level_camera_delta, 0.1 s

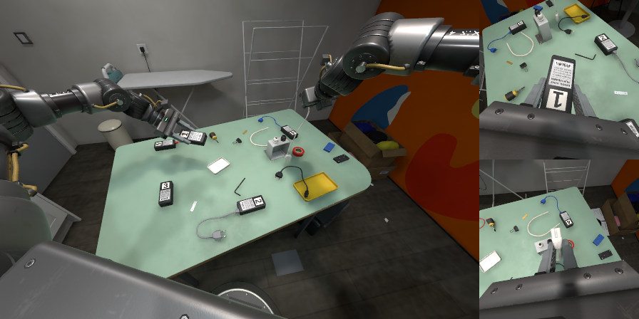R 252 282 554, 2 72 69, 96 -20 18, 14. L -208 409 533, 74 67 6, -21 31 -93, 50. Base. Head 14 46. Camera 613, 0 72 70, 100 0 0

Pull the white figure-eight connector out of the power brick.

R523500518504515513493 L449528500492493500490 B500500500 E499500
